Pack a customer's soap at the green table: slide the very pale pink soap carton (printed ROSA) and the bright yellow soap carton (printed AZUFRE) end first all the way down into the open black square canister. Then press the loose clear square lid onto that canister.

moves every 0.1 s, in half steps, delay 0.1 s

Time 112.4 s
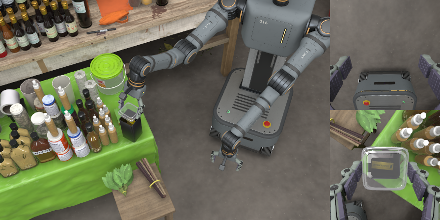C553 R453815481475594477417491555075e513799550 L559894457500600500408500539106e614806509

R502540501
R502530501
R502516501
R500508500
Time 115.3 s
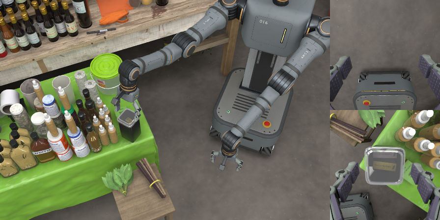C553 R449818480487597480416500554086e511784548 L559894457500600500408500539106e614806509

R504496500500500500500
R504496502
R503496504500500500460
R503496504500500500460
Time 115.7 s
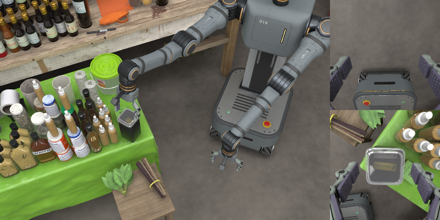C553 R449818479487597480416500554086e511783547 L559894457500600500408500539106e614806509

R504498505500500500460
hold
R505498503500500500460
R504498502500500500460
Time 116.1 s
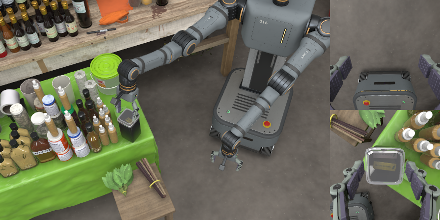C553 R449818480487597480416500554057e511783547 L559894457500600500408500539106e614806509

R504496502500500500473
hold
hold
hold
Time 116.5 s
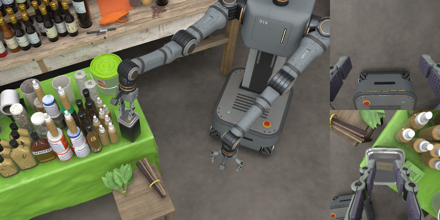C553 R449818479488597481416500554030e511782547 L559894457500600500408500539106e614806509

R505500503
R505506503
R505514503
R503518504
R503520504
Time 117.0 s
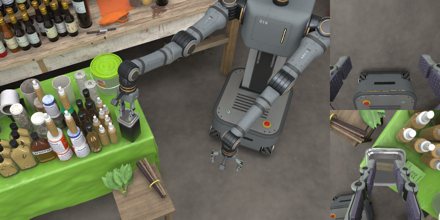C553 R449819479487597480416500554030e511784548 L559894457500600500408500539106e614806509

R504520505
R503526504
R503530504
R503532504
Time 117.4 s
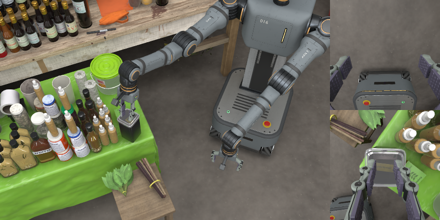C553 R449819479487597479416500554030e511785548 L559893457500600500408500539106e614806509

hold
hold
hold
R503518504
R504500505
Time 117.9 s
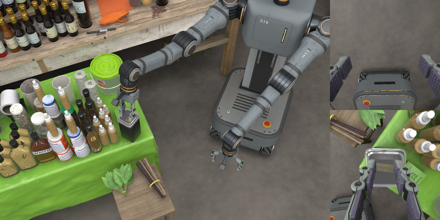C553 R449820479486597479416500554031e511785548 L559894457500600500408500539106e614806509

R510472507
R517440514501500498540
R528416520500500500540
R535414524500500500540
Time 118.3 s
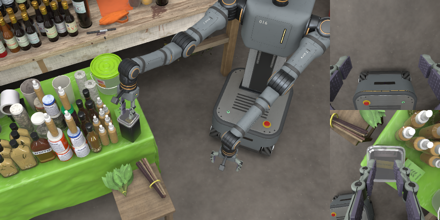C553 R451812481487597480416500554030e511785548 L559894457500600500408500539106e614806509

R531436519500500500540
R522456514500500500540
R513476509500500500540
R508488507501500498540
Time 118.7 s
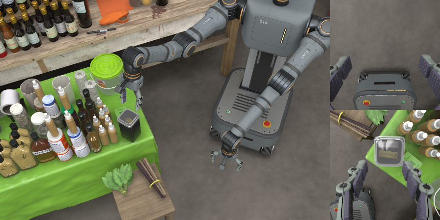C553 R455803483487597480416500554074e511786548 L559894457500600500408500539106e614806509

R504496505500500500533
R504498502
hold
hold
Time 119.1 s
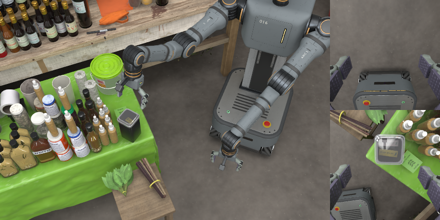C553 R455803484487597480416500554106e511786548 L559894457500600500408500539106e614806509

hold
hold
hold
hold
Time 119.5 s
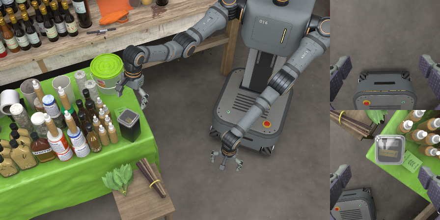C553 R455803484487597480416500554106e511786548 L559894457500600500408500539106e614806509

R504498502
hold
hold
hold
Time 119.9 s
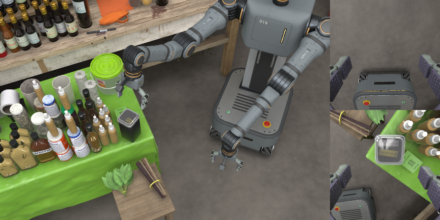C553 R455803484487597480416500554106e511786548 L559894457500600500408500539106e614806509

done
